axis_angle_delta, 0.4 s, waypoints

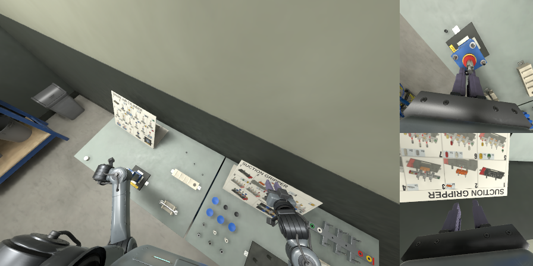R 363 -300 314, 71 0 -71, 0 100 -1, 30. L 203 459 163, -1 0 -100, 50 -87 -1, 11. Base. Head 15 64. Camera 220 16 991, 42 11 -90, 26 -97 0

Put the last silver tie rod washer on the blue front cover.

left position: 0.0 0.0 0.2; gripper: 2.6
base: 0.0 0.0 0.0
head: 0.1 0.0
